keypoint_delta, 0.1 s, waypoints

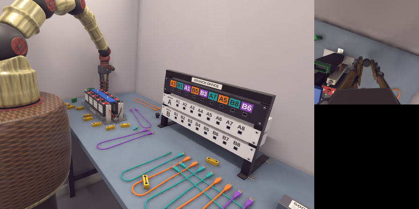R -368 365 1312, 0 100 1, 49 0 87, 26. Base. Camera 440, 3 33 94, 100 -9 0

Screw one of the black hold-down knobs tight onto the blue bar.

R502453476508500509490501489 B501500500
